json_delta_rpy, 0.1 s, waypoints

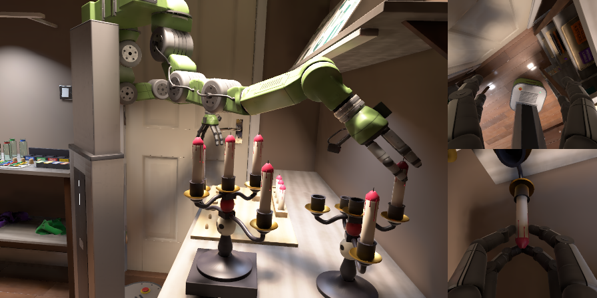R 204 -931 1089, 37 -63 -68, 86 51 -1, 17, tips 19 -16 147, 18 17 147, -18 6 143, -18 -7 143. L 546 180 966, 0 0 -100, 17 -99 0, 126, tips 18 74 147, 18 -74 147, -18 -74 147, -18 74 147. Base. Camera -474 -1161 1217, 63 75 -17, 77 -64 4

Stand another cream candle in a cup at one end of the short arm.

{"right": {"position": {"x": -0.3, "y": 0.6, "z": -2.2}, "thumb": {"thumb_x": 0.0, "thumb_y": -1.1, "thumb_z": -0.1}, "index": {"index_x": 0.0, "index_y": 0.2, "index_z": -0.4}, "middle": {"middle_x": 0.0, "middle_y": 0.5, "middle_z": -0.3}, "ring": {"ring_x": 0.0, "ring_y": -0.6, "ring_z": -0.4}}, "left": {"position": {"x": 0.0, "y": 0.6, "z": -0.2}, "rotation": {"roll": -0.3, "pitch": 0.2, "yaw": 0.0}}}
